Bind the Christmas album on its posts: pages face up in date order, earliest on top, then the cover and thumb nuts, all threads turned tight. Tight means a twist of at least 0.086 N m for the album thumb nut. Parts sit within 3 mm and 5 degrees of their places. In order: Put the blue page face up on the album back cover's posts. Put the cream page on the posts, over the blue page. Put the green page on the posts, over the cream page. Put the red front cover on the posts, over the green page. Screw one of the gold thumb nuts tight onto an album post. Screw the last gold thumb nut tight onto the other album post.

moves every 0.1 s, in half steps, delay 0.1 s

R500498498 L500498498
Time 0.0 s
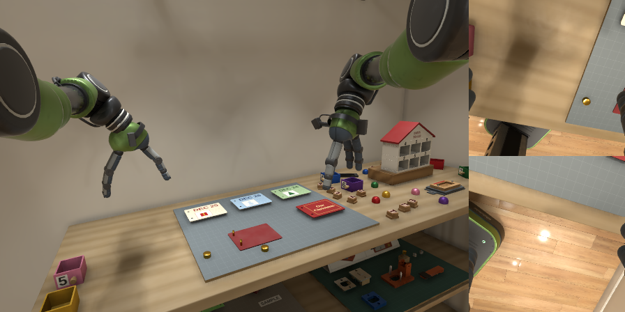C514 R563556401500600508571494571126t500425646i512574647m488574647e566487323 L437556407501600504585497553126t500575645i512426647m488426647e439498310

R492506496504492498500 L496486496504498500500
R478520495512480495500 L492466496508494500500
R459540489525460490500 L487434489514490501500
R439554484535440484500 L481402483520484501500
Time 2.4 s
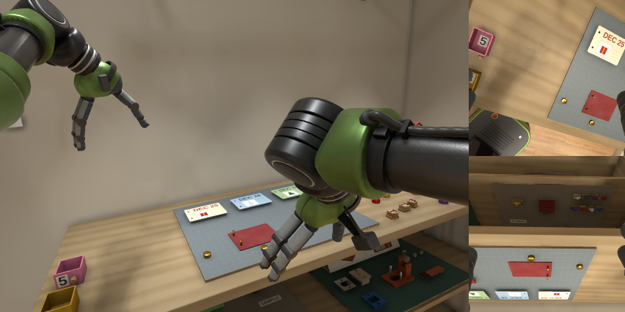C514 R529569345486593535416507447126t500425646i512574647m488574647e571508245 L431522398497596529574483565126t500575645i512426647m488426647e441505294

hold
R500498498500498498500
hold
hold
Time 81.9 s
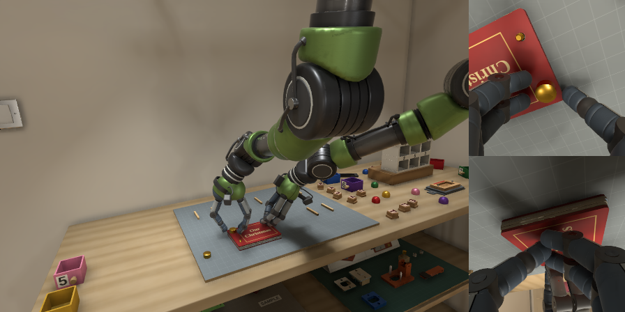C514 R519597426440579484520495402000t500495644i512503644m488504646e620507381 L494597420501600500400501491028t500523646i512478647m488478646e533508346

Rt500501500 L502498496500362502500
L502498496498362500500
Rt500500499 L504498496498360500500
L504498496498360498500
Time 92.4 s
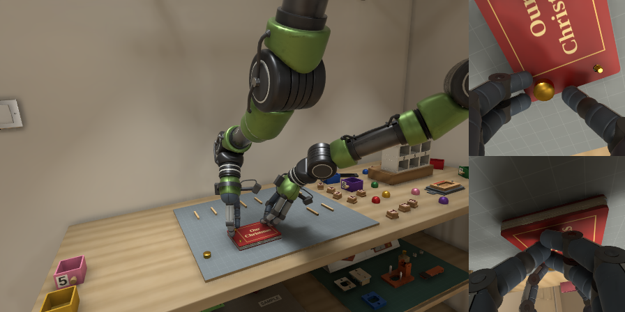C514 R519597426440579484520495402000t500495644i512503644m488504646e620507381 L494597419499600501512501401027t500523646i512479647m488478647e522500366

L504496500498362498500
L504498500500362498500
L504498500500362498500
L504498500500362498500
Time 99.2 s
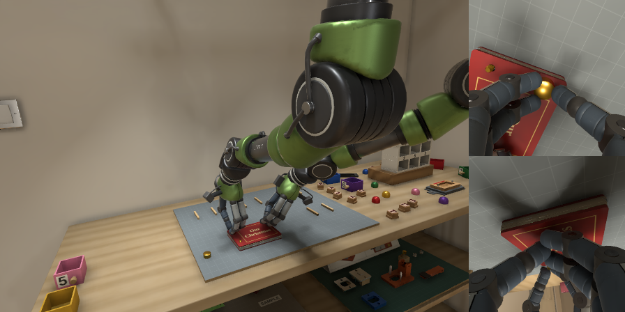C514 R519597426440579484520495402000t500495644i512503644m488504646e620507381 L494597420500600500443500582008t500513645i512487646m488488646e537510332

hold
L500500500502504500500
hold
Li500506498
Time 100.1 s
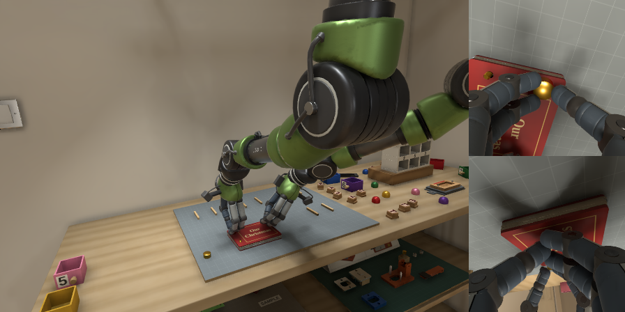C514 R519597426440579484520495402000t500495644i512503644m488504646e620507381 L494597420500600500446499584010t500513645i512486647m488487646e537510332

L500498500500470500500t500504500i500497500m500497500
L500498498498448500500t500505500i500496500m500496500
L498498498498426500500t500507500i500493499m500492500
L498498498500402500500t500506500m500494500
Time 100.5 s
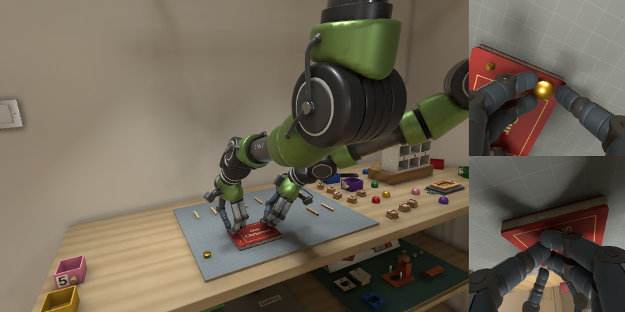C514 R519597426440579484520495402000t500495644i512503644m488504646e620507381 L494597420500600500430501571017t500517645i512482647m488483646e537510333

L498498498502384502500i500497500
L500498498502372502500
L500498498500366502500
L500498498500364502500
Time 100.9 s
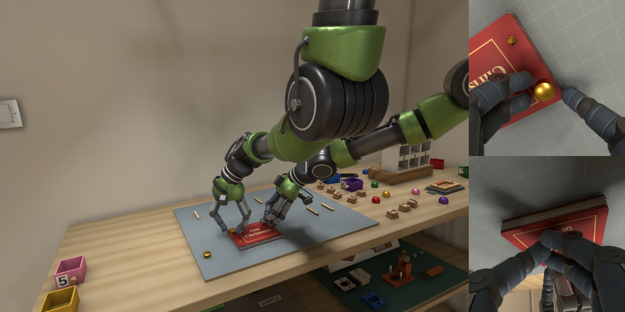C514 R519597426440579484520495402000t500495644i512503644m488504646e620507381 L493597419501600500400501503027t500522645i512478647m488478646e534509342

L502496496500364502500
L502498496500362502500
Rt500502500 L504498496498362500500
L504498496498362500500
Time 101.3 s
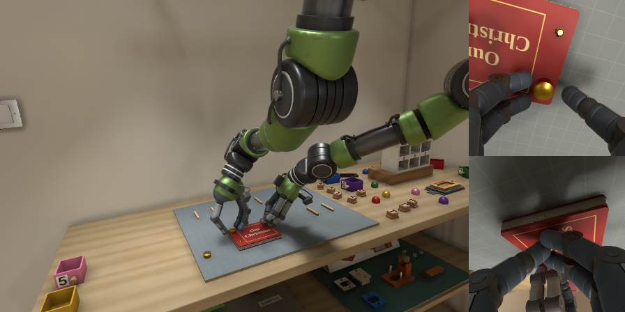C514 R519597426440579484520495402000t500495644i512503644m488504646e620507381 L494597419500600501428500431027t500522645i512478647m488478646e530505356

L504498496498364498500
L504498496498364498500
L504498498500364498500
L504498498500364500500
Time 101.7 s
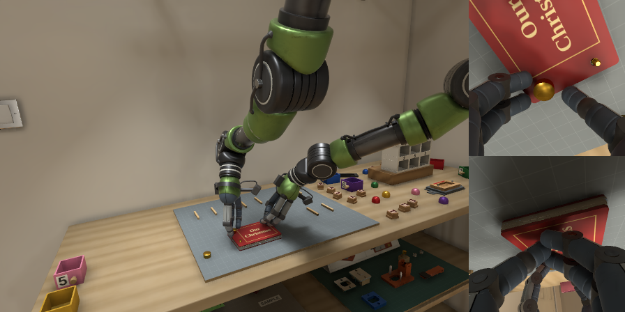C514 R519597426440579484520495402000t500495645i512503644m488504646e620507381 L494597419500600501499501400027t500522645i512478647m488478646e523500366

L504498498500366500500
L502498500498378498500
Rt500501499 L502498500498398498500
L502498500500434498500
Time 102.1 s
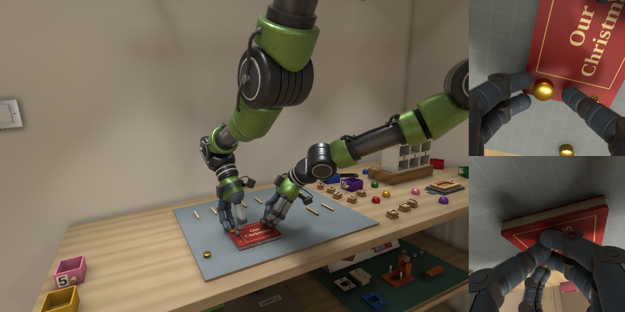C514 R519597426440579484520495402000t500495645i512503644m488504646e620507381 L495597419499600500560501420027t500522645i512478647m488478646e520499366

L502498498500466498500
hold
hold
hold
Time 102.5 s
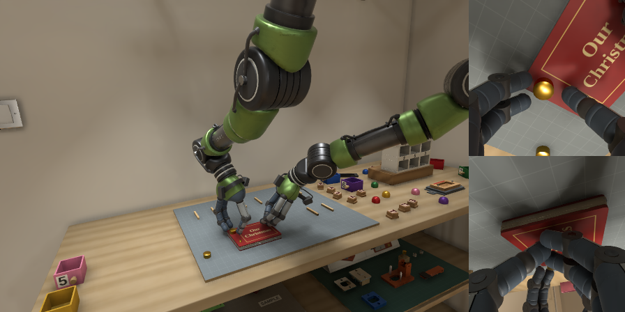C514 R519597426440579484520495402000t500495644i512503644m488504646e620507381 L495597419500600500576500435027t500522645i512478647m488478646e518500365

hold
Lt500496500i500505500m500504500
hold
Lt500496500i500505500m500504500
Lt500496500i500505500m500504500
Lt500496500i500505500m500504500
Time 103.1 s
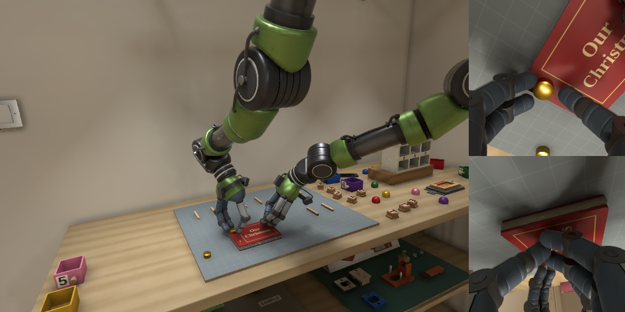C514 R519597426440579484520495402000t500495644i512503644m488504646e620507381 L495597419500600500576500435019t500518645i512483647m488482646e518500365

Lt500496500i500505500m500504500
Lt500496500i500500499m500504500
L502500498t500496500i500500499m500504500
Rt500501500 Lt500499500i500503499m500501500
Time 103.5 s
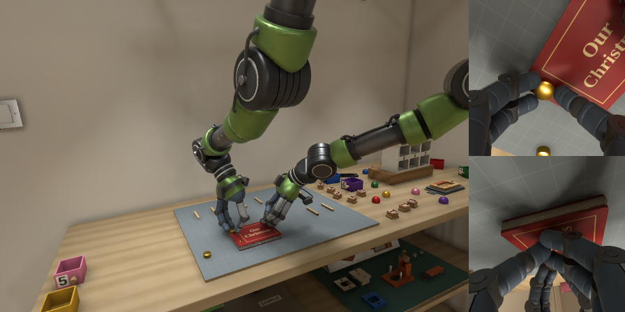C514 R519597426440579484520495402000t500495644i512503644m488504646e620507381 L495597419500600500576500435011t500514646i512485647m488486647e518500365

Lt500490495i500512496m500508496
Lt500481490i500519493m500515493
Lm500515493
L502502498500504502500t500488494i500512495m500510496
L502506498500512500500t500489495i500512495m500511496
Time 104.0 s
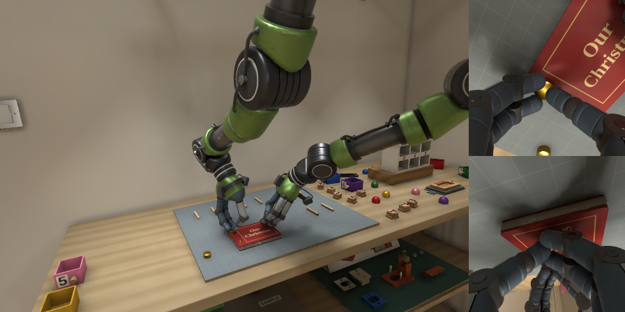C514 R519597426440579484520495402000t500495644i512503644m488504646e620507381 L495597419500600500576500434001t500508642i512490645m488489645e518500365

L502506498500520500500t500488494i500513495
L502506498500528500500t500487493i500513494m500512495
L500506498500544500500t500486493i500514494
L500506498500566500500
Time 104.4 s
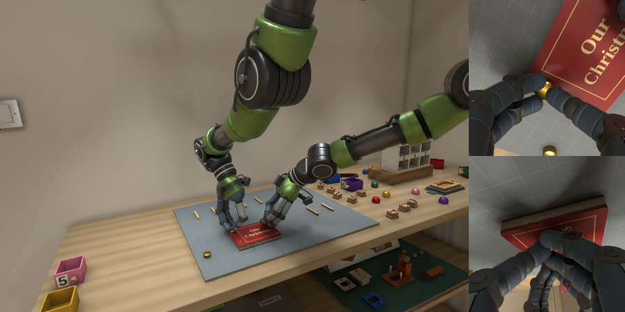C514 R519597426440579484520495402000t500495644i512503644m488504646e620507381 L494597419500600500567500426001t500508642i512490645m488490645e518499366

L500506496500582500500t500485492i500515493m500514494
L500506496500592500500
L498506498498596500500t500483491i500516492m500515493
L498506498498598502500
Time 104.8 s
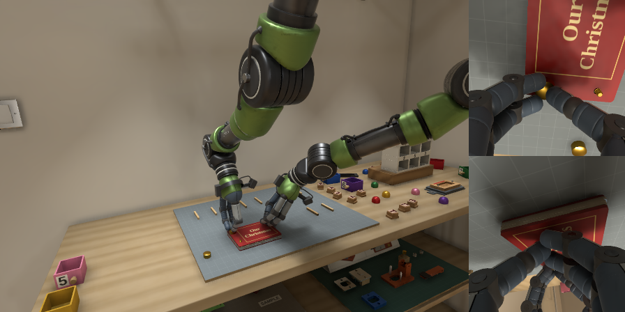C514 R519597426440579484520495402000t500495644i512503644m488504646e620507381 L494597419500600501534501406001t500508642i512490645m488490645e520499367

L498506498498598502500t500482490i500517492m500516493
L498506498500598502500
L498506498500596500500t500481489i500518491m500517492
L498506498500596500500t500480488i500519490
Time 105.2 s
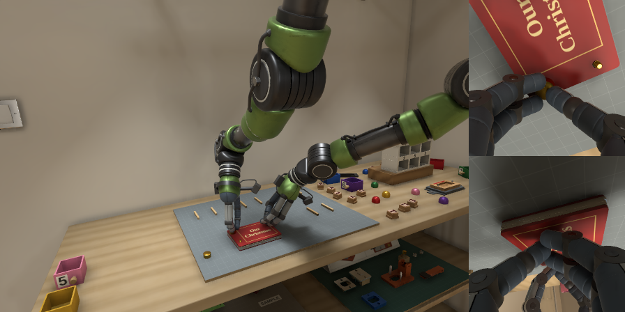C514 R519597426440578484520495402000t500495644i512503644m488504646e620507381 L494597419500600500479500402001t500508642i512491645m488490645e525501365

L498504500498598500500t500479488m500518491
L498504500498598502500
L498504500500598502500
L498504500500598502500
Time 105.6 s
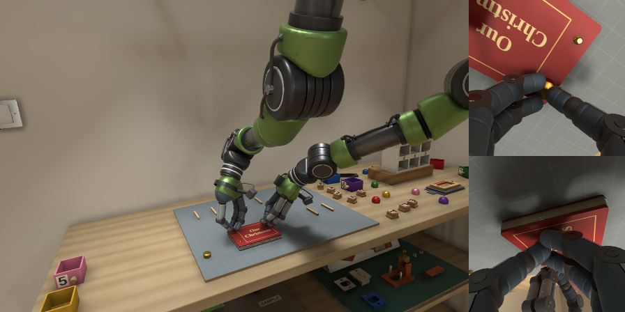C514 R519597426440578484520495402000t500495644i512503644m488504646e620507381 L494597419500600500426500433001t500508642i512490645m488490645e530505355

L498504502500598502500
L498504502500598502500
L498504502500598502500
L498504502500598500500
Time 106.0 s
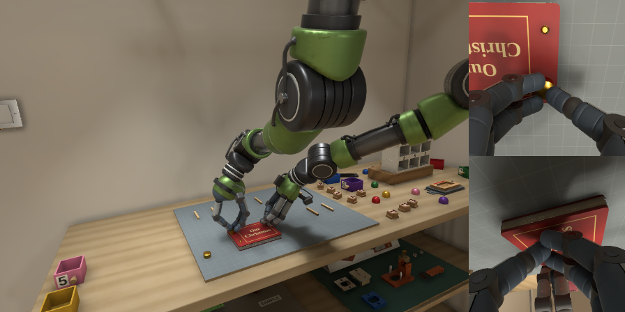C514 R519597426440578484520495402000t500495644i512503644m488504646e620507381 L494597420500600500402500482000t500508642i512490645m488490645e534508345

L498504504500598502500
L498504504502596502500
L500504502502594502500
L500504502502588502500
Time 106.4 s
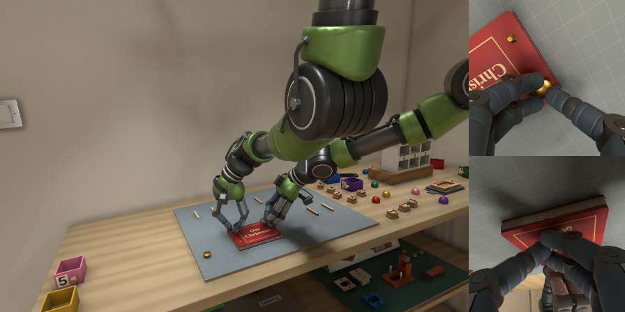C514 R519597426440578484520495402000t500495644i512503644m488504646e620507382 L494597420500600499407501536001t500507642i512488646m488491645e535509337

L500506500502580502500
L500506500502572502500
L498506498502562500500
L498506498502552500500
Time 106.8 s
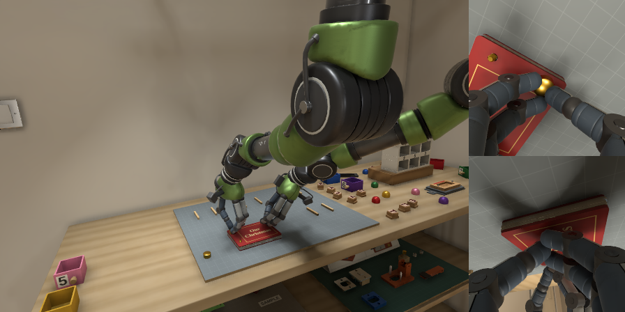C514 R519597426440578484520495402000t500495644i512503644m488504646e620507382 L494597421500600500428500570000t500507642i512487646m488494644e536510334

L498504498502538500500
hold
hold
hold
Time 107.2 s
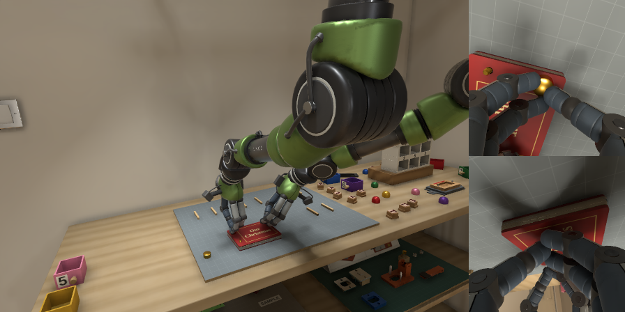C514 R519597426440578484520495402000t500495644i512503644m488504646e620507381 L494597421500600500447500585000t500506642i512486646m488496644e536510333

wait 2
Lt500484490i500522491m500510494
Lt500496497i500511496m500500498
Lt500510503i500498500m500488502
Lt500515504i500494501m500484503
Lt500517504i500493501m500482504
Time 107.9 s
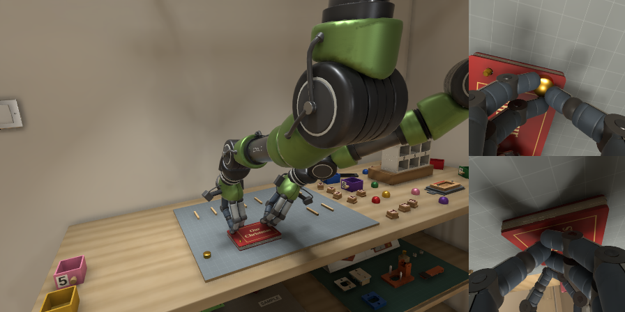C514 R519597426440578484520495402000t500495644i512503644m488504646e620507381 L494597421500600500447500585003t500510642i512485646m488493643e537510333

Lt500510502i500493501m500484503
Lt500503500i500497500m500494501
Lm500500501
Lt500499500i500501500m500502500
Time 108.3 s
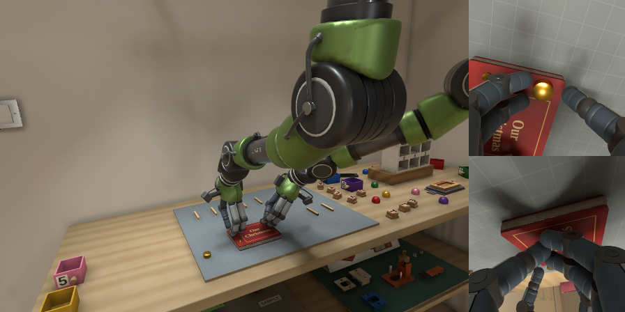C514 R519597426440579484520495402000t500495644i512503644m488504646e620507381 L494598420500600500448500585026t500522645i512479646m488478647e536510332

Lm500502500
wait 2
L500486498500496502500t500504500i500497500m500497500
L500474496502488502500
L499464490508466504500t500503500
L497464486516442505500
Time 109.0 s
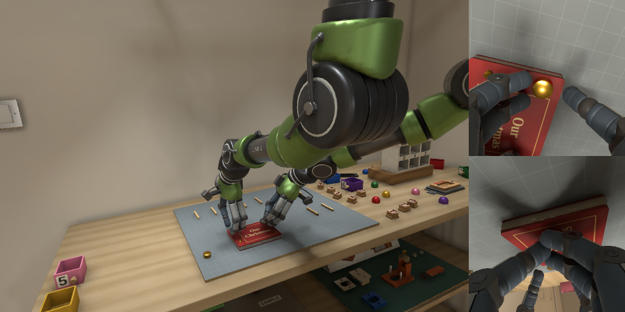C514 R519597426440579484520495402000t500495644i512503644m488504646e620507381 L494596420499600500446499584030t500524645i512477647m488477647e537510332

L495470482524422505500
L493478482530408506500
L489486479534398502500
L487490481536392498500
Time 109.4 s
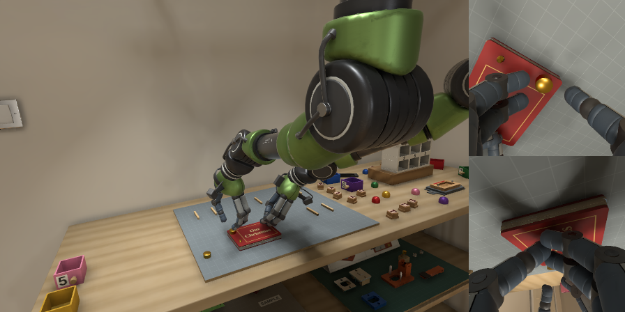C514 R519597426440579484520495402000t500495644i512503644m488504646e620507381 L493591417494599512414489550032t500525645i512476647m488476647e540510325

L487494479534388494500
L487496479533388488500
L487496479529388484500
L487498479527388478500
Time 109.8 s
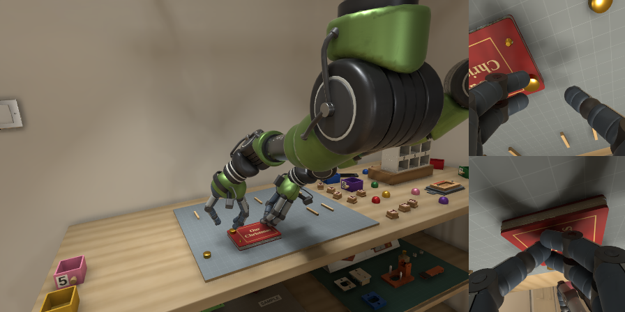C514 R519597426440579484520495402000t500495644i512503644m488504646e620507381 L491590414487596524401488494032t500525645i512476647m488476647e540510324

L487498477526388476500
L487498477524388471500
L487498477522388469500
L487498477520388469500
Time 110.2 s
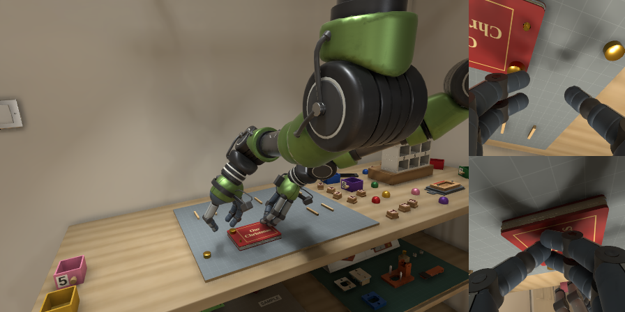C514 R519597426440579484520495402000t500495644i512503644m488504646e620507381 L488590411483594529425507435032t500525645i512476647m488476647e539510328

L487498479518388467500
L489500477518388467500
L487500479518390467500
L489500477516390467500
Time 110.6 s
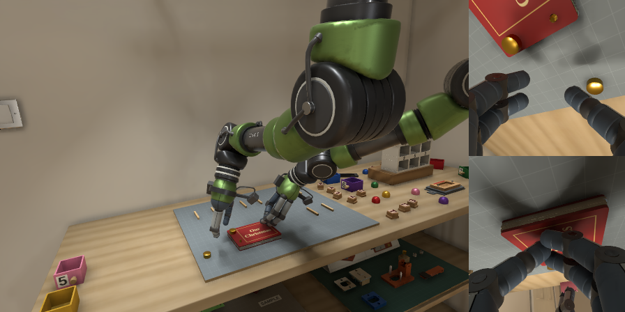C514 R519597426440579484520495402000t500495644i512503644m488504646e620507381 L486590407481594529491527404032t500525645i512476647m488476647e535510334

L487498477516390467500
L487500477514388467500
L487500477514388467500
L487500479514388469500
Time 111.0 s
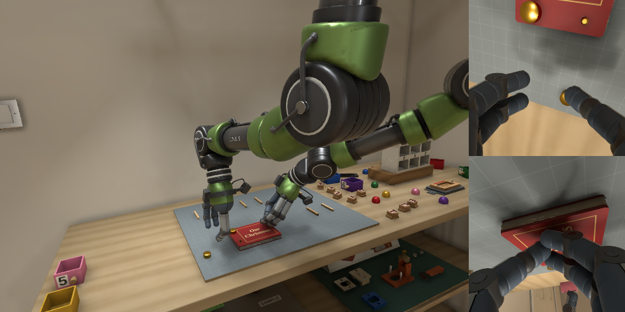C514 R519597426440579484520495402000t500495644i512503644m488504646e620507381 L484590404481595526548532418032t500525645i512476647m488476647e533510335

L487500477512388469500
L489502477510388471500
L489502479508396472500
L491502481505408476500
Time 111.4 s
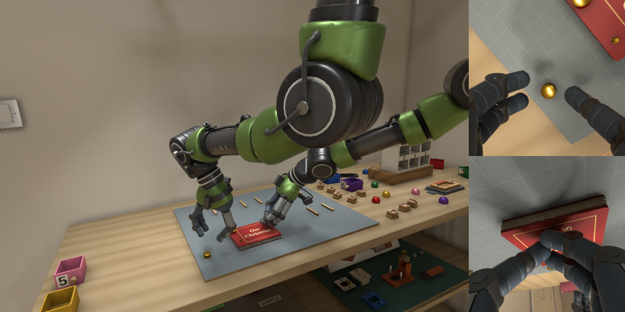C514 R519597426440579484520495402000t500495644i512503644m488504646e620507381 L481590400484597520595521476032t500525645i512476647m488476647e532510333

L493502486505430482500
L497500492503452488500
L498500496500474494500
L500500498500488498500
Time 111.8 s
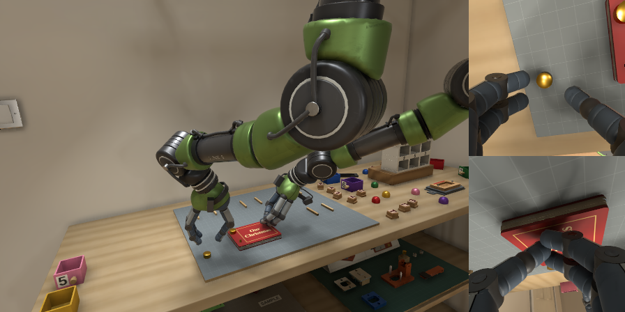C514 R519597426440579484520495402000t500495644i512503644m488504646e620507381 L480591398486598517598512513032t500525645i512476647m488476647e533510332

hold
hold
hold
L500506500496500496500
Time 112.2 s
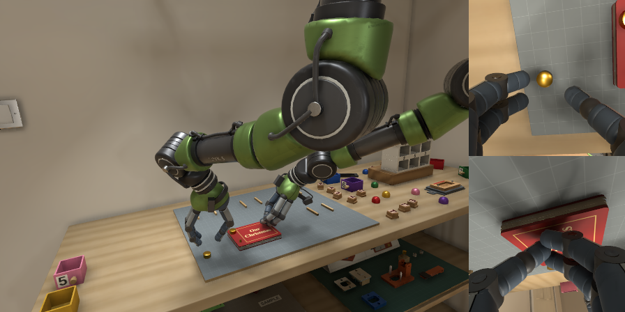C514 R519597426440579484520495402000t500495644i512503644m488504646e620507381 L480591397486598516598511518032t500525645i512476647m488476647e533510332

L498516502489500491500
L494530504481500485500
L492540503477500481500
L492540503479500483500
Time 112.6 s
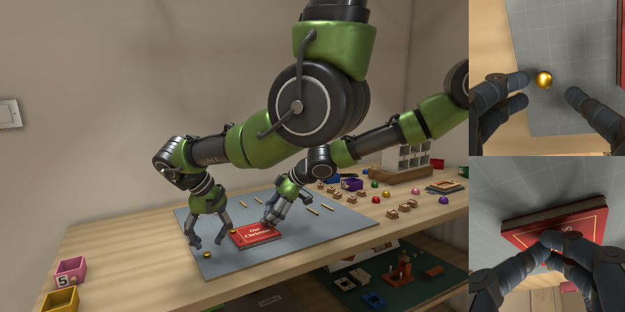C514 R519597426440579484520495402000t500495644i512503644m488504646e620507381 L479596398494600507598505518032t500525645i512476647m488476647e526509338

L496536502485500487500
L500526500
L502518500
L502510498
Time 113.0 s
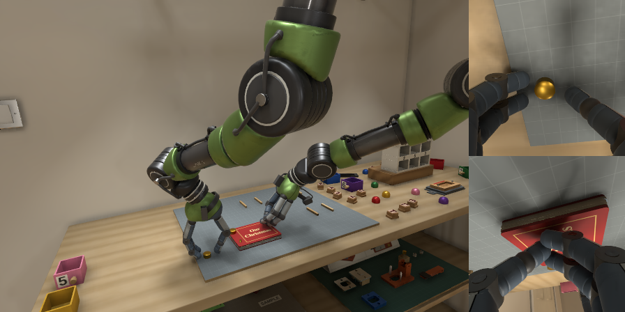C514 R519597426440579484520495402000t500495644i512503644m488504646e620507381 L478601398499600500598501518032t500525645i512476647m488476647e520507344

hold
L500500500500500500500
hold
hold
hold
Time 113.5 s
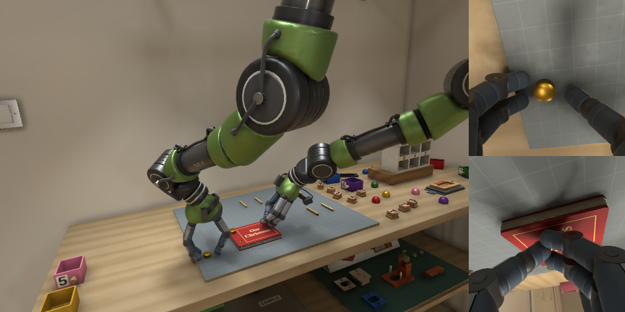C514 R519597426440579484520495402000t500495644i512503644m488504646e620507381 L478601398500600500598500518032t500525645i512476647m488476647e519506344

Lt500495500i500505500m500505500
hold
Li500505500m500505500
Lt500495500i500505500m500506500
Lt500495500i500505500m500506500
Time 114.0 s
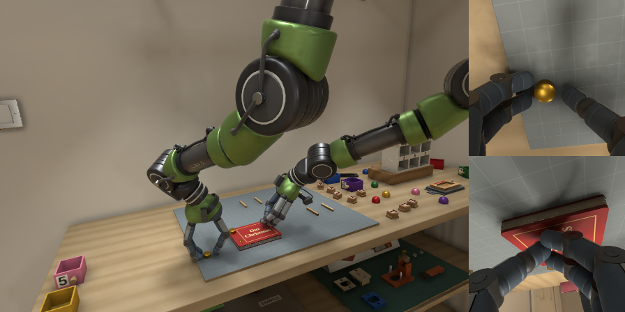C514 R519597426440579484520495402000t500495644i512503644m488504646e620507381 L478601398500600500598500518024t500522645i512481647m488480647e519506344

Lt500495500i500505500m500506500
Lt500495500i500505500m500506500
Lt500494500i500505500m500506500
Lt500494500i500505500m500506500
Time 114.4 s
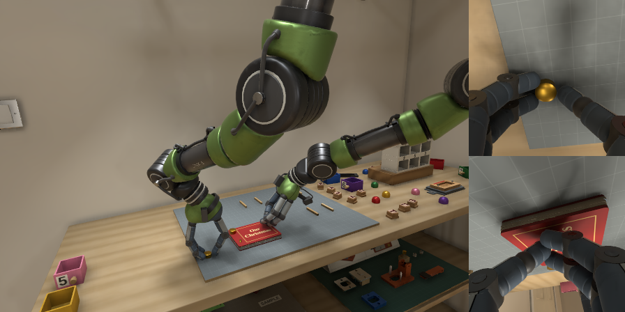C514 R519597426440579484520495402000t500495644i512503644m488504646e620507381 L478601398500600500598500518014t500518646i512487647m488487647e519506344

Lt500498499i500503500m500501499
Lt500495497i500502498m500503498
Lt500494497i500503498
Lm500504499
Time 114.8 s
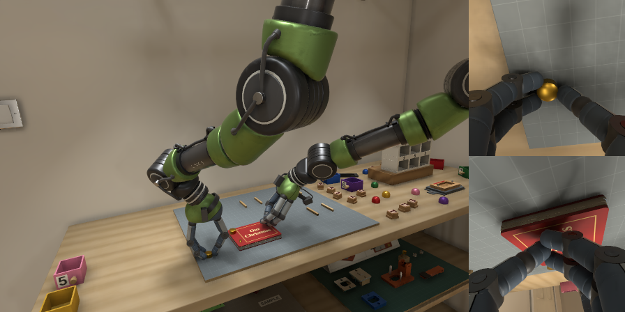C514 R519597426440579484520495402000t500495644i512503644m488504646e620507381 L478601398500600500598500518013t500518646i512488647m488488647e519506344

hold
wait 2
L502490498
L504478498502498500500
L508460500508490504500
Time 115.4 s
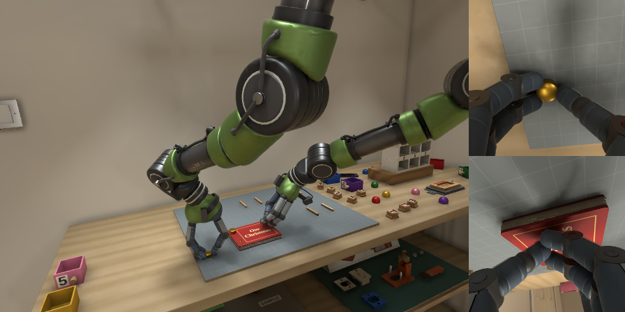C514 R519597426440579484520495402000t500495644i512503644m488504646e620507381 L478601398500600500598500518012t500517645i512488646m488489647e520507343

L516448503515478509500
L530454506529456514500
L541466511541438517500
L553480513545422513500
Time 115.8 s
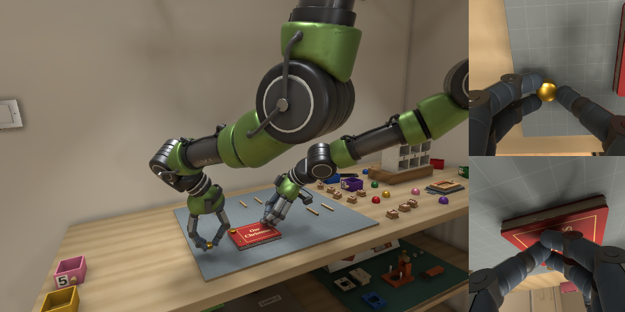C514 R519597426440579484520495402000t500495644i512503644m488504646e620507381 L481594399493599510594503533012t500517645i512488646m488489647e533510332

L557488516544412503500
L559494518537406490500
L559498520531404478500
L559500522522404471500
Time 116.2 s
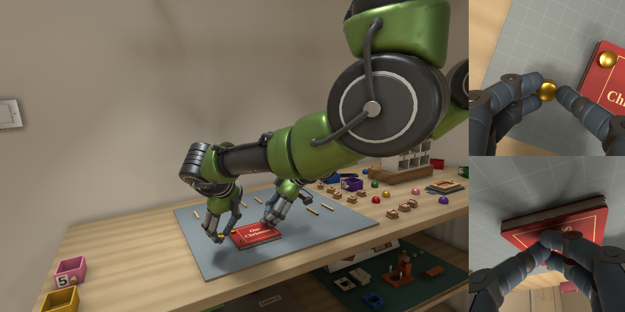C514 R519597426440579484520495402000t500495644i512503644m488504646e620507381 L490592402483595527566491574012t500517645i512488646m488489647e548509318

L557502522510406467500
L551502519498416466500
L545502519488426469500
L539500520482434471500
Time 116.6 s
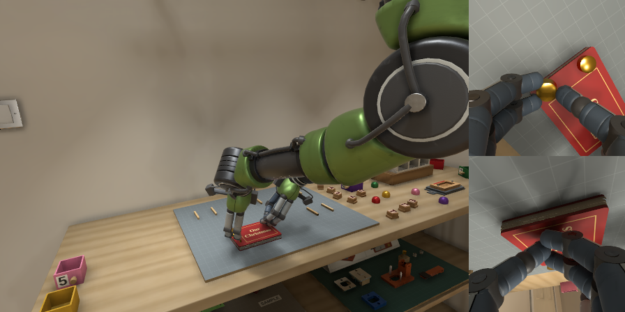C514 R519597426440579484520495402000t500495644i512503644m488504646e620507381 L499592405487597522517481597011t500517645i512488646m488489647e549508312

L533502520476438474500
L525506518473444476500
L511512511479458485500
L502514506487474491500
